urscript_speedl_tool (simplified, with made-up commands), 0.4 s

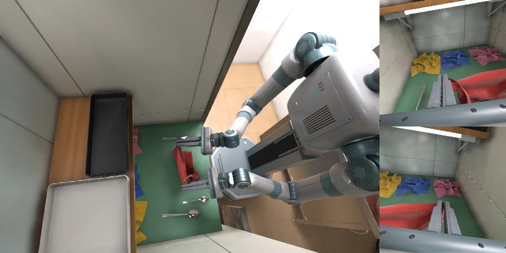R 53 899 301, -91 42 3, 3 0 100, 8. L 83 899 85, -90 42 -12, -13 0 99, 2. Base. Camera 1850, 11 91 40, 99 -12 0

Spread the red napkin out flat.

right: speedl(in_tool([-0.027, -0.011, 0.077, -0.05, -0.21, 0.02]), a=5)
right: rq_move(244)
left: speedl(in_tool([-0.027, 0.001, 0.079, 0.00, -0.21, 0.00]), a=5)
left: rq_move(255)
set_base([0.000, 0.000, 0.000])
